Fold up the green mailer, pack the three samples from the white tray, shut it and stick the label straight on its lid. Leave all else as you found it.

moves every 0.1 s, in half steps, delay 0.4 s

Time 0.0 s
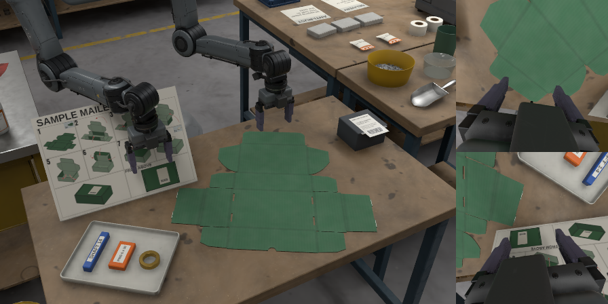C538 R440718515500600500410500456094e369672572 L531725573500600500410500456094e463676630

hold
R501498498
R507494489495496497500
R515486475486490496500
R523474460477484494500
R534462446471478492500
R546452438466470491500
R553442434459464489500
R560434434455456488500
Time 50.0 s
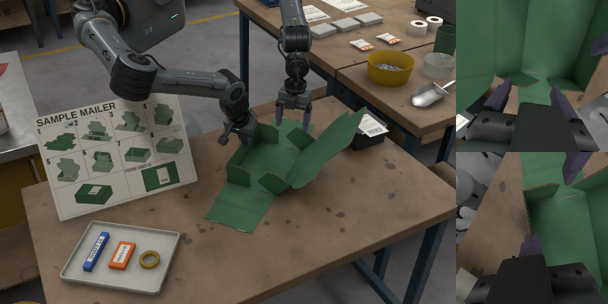C538 R509737566518591538590500456003e439641504 L545729574498600493411501545080e543636648

L493530511
hold
hold
L495526510
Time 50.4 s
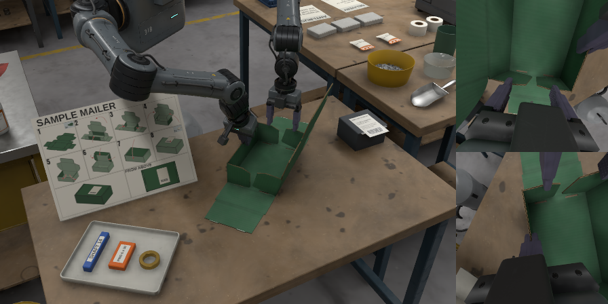C538 R509737566519591538590500456003e439641504 L538730578498600493411501545078e544638652

L489524512
L487524512
L487522512
L489520512
L488518510
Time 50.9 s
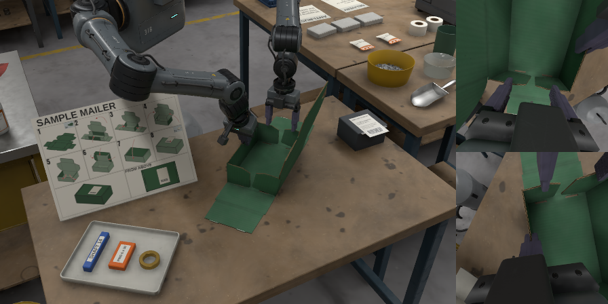C538 R509737566518591538590500456003e439641504 L537731578497600493411501546078e545638652

L492516509
hold
hold
R504506499500504500527
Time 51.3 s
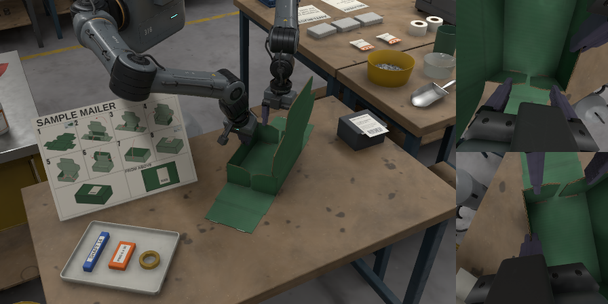C538 R509737566519591538590500456003e439641504 L534732579496600493411500546078e545639653

hold
hold
hold
hold
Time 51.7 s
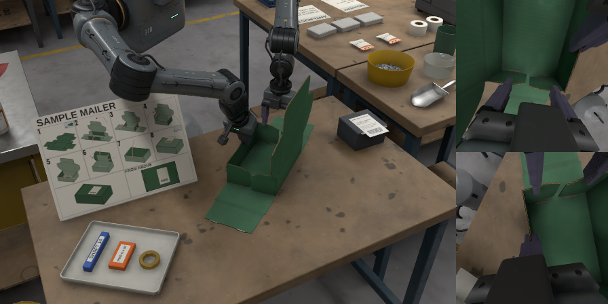C538 R509737566518591538590500456003e439641504 L534732580496600494411499545078e545639653

hold
hold
hold
R498482499
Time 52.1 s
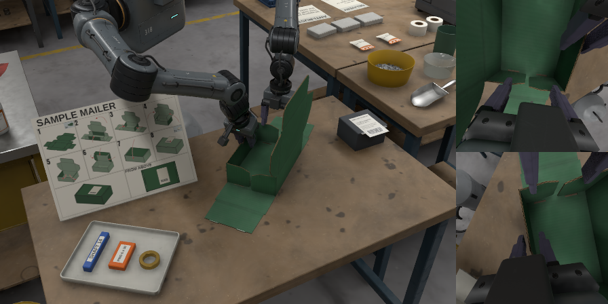C538 R509737566519591538589500455030e439642504 L534732580495600494411498545080e545639653

R497448497500502500500
R495438476499512502497
R490458447498528507500
R483478422497542511500
R480490406496550514500e452484479
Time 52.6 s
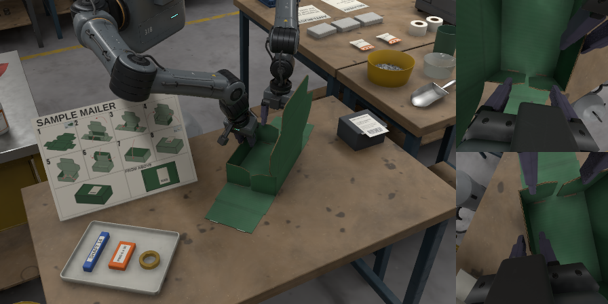C538 R509734566519591538589500454030e438639503 L534732580495600494411498545080e545639653

R478496398496552514500e454482485
R479498396496552514492
R477502396496554514488
R478508398493554512500
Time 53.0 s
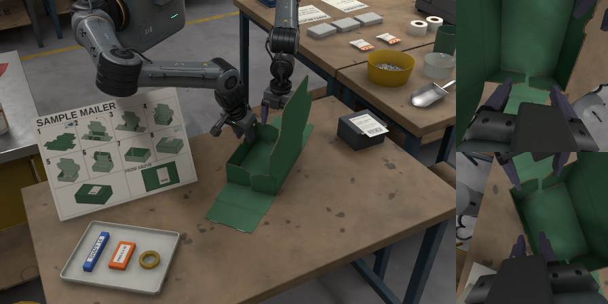C538 R507725552522593530575504434029e428634499 L534732580495600494411498545079e545640653

R479518400494552514496
R479526402496552514500
R477534402495550512500e491506497
R478540404495548512500
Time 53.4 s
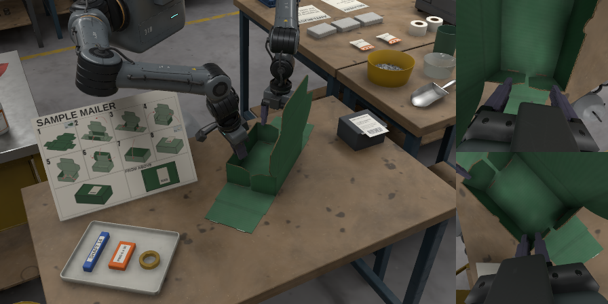C538 R502725529523596518541507409015e419633496 L534732580495600494411498545080e545639653

R478540406495548512496
R477542409495550512500
R478542413495548512495
R479538416495544512500
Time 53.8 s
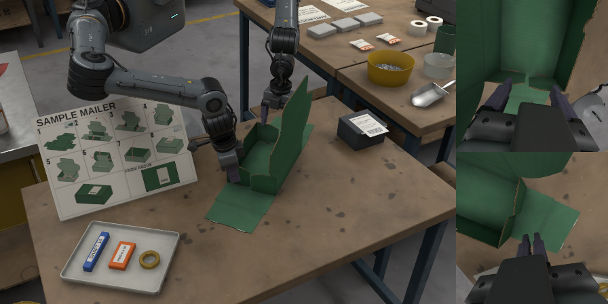C538 R497731507518598507502506400011e417635496 L534732580495600494411498545079e545640653

R484538440497532509500
R493538477e519512507
R500540500498502501500
R502540508
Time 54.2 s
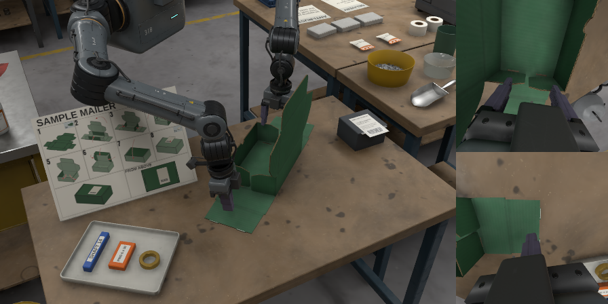C538 R493739489511599499469503405000e419639496 L534732580495600494411498545079e545640653

R502532512500500500500
R508514519
R509506522
hold
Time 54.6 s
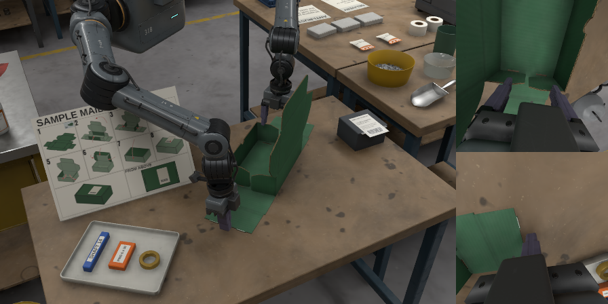C538 R491749481506600497455500411000e424644498 L534732580495600494411498545079e545640653

R505500517501500498500
R505486515501500496500
R503470510498500492500
R505460511499500490500 L497516505
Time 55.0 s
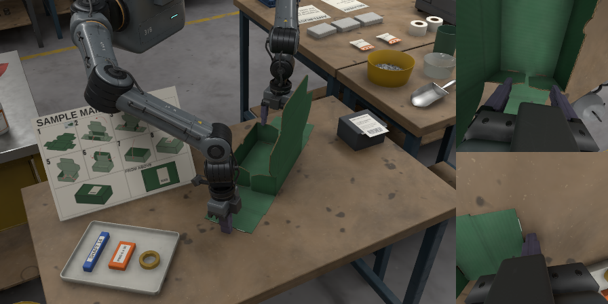C538 R492751483506600496455499411000e425645498 L534732580495600495411498545079e545639653

R508456519502500487500
R512452526508500485500
R514456531515500481510
R515468535520500477506e453490491
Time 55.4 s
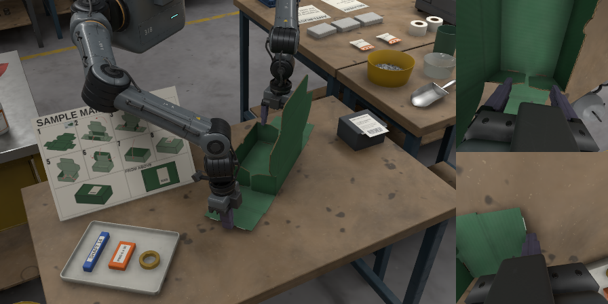C538 R493748484509599495455499411000e423644497 L534732580495600494411498545079e545640653

R514484533524502474517
R512504528526502476500
R507506523524502476540
R507490523520502477540
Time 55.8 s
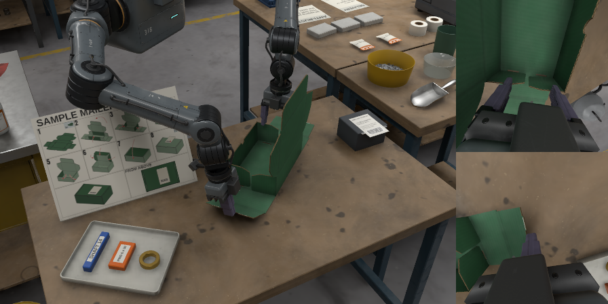C538 R495737489522598501455511411000e411640495 L534732580495600495411498545079e545639653

R512472534515504479540
R521458548508504483540
R527458561503504489540
R531468570500504492540
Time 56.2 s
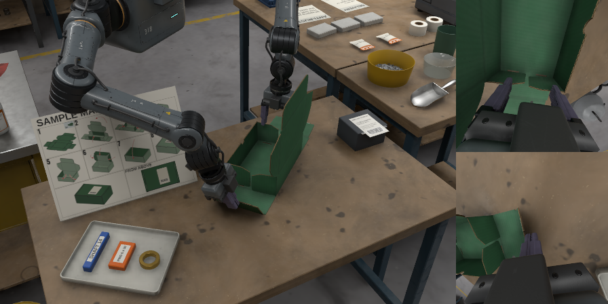C538 R497736493537592515457531415001e404642494 L534732580495600494411498545079e545639653

R534484573500502494540
R535500575501500498540e534502500
R533514569503500497540
R528524560507500496539
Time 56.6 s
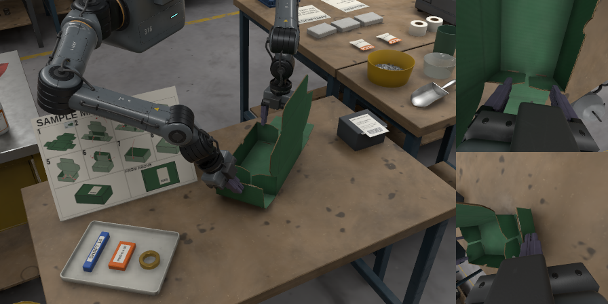C538 R503727504549585519459542419010e398643494 L534732580495600494411498545079e545639653

R519522542508500498500
R508512519504500499500
hold
hold
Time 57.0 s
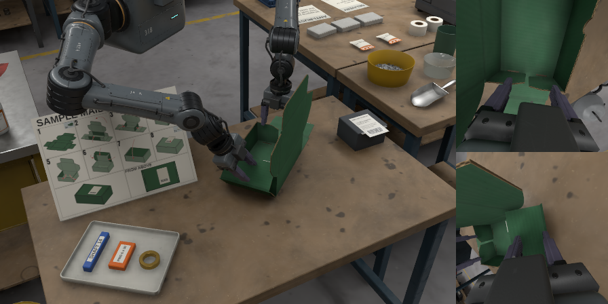C538 R510728519552583520460544420058e405645495 L534732580495600494411498545079e545640653

R498502501
hold
hold
R500502506501502498479
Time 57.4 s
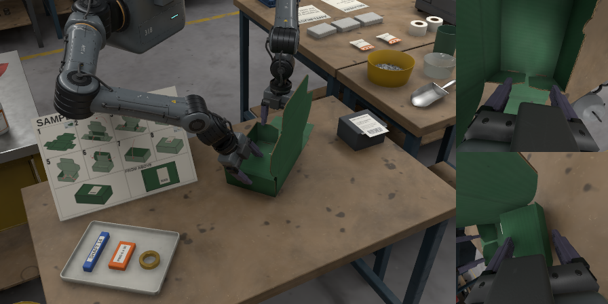C538 R512730523553582522461547421080e406646495 L534732580495600494411498545079e545640653

R503502510503502495470
R503502512503502495500
R504502513503502495500
R502502514501502496500
R503504512499502496500
R503516503488502502500
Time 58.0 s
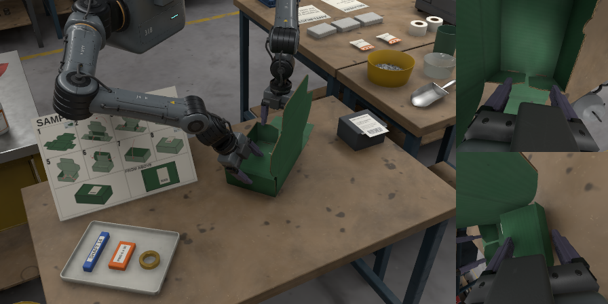C538 R513730524556580523461549422078e405647495 L534732580495600494411498545079e545640653

R503530497478500509500
R505536494472500512500
R506534492470502513500e555496509
R506534492470502511500
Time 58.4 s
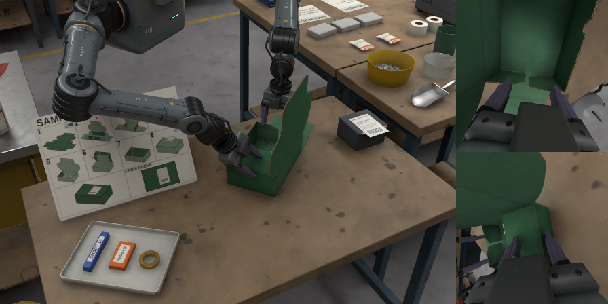C538 R514730526558578521461550422051e406648495 L534732580495600494411498545079e545640653

R503534491470502511500
R502534491470502513500
R504532493470502513500
R505530496470500513500
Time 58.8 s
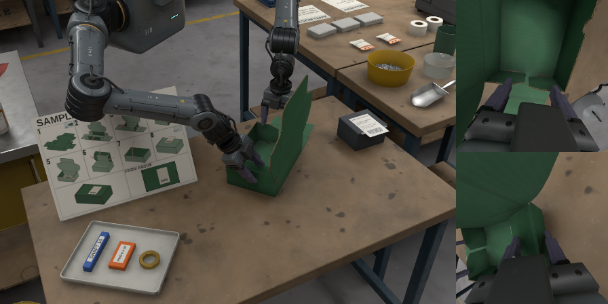C538 R516737525551586504458529414051e417648497 L534732580495600494411498545079e545640653

R501526498473500514460
R499516496484500509460
R496506495495500504460
R494502493
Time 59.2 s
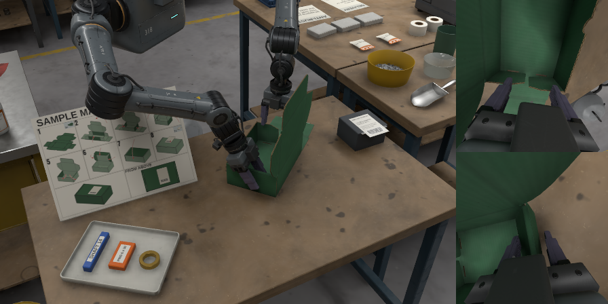C538 R517744523543589484455506411051e429650501 L534732580495600494411498545079e545640653

R494500495
R494500493498502501460
R493502490
R493506492494502502500
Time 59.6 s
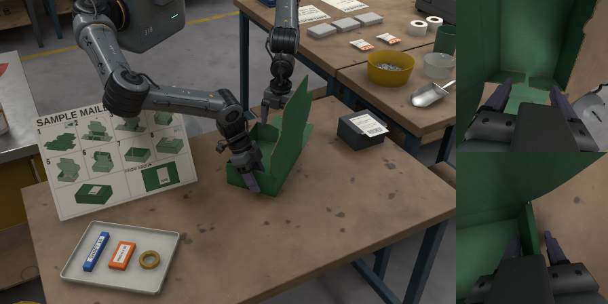C538 R517747523539589476456495411051e433651502 L534732580495600494411498545079e545640653

R494506493e512496505
R494506495
hold
hold
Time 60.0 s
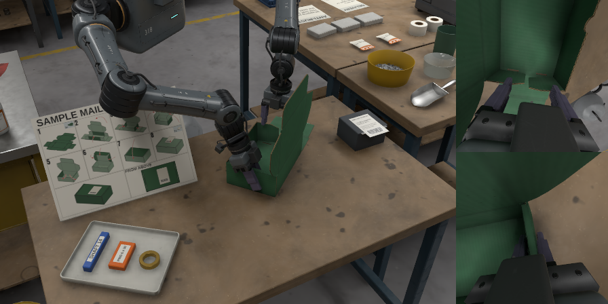C538 R517746522540589479456498410018e430651501 L534732580495600495411498545079e545640653

hold
hold
R497508497492502502507
R499512496491502505500
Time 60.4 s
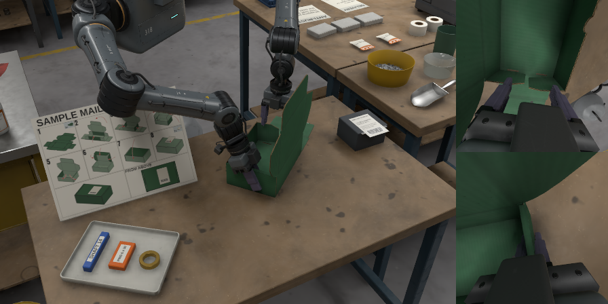C538 R516746521540589478456498410014e431650501 L534732580495600495411498545079e545640653

R499514496
R501518496491502505500
R501522496489502505500
R501526496492502502507
hold
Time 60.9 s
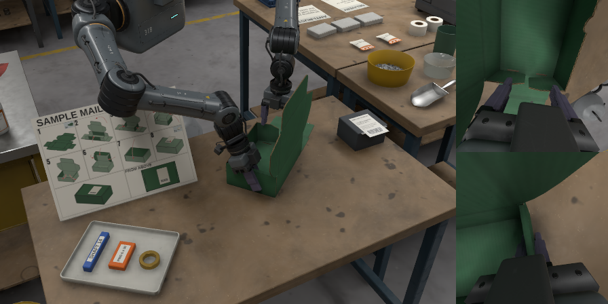C538 R516746521540589478456497410014e431650501 L534732580495600495411498545079e545640653

R501524498
hold
hold
hold
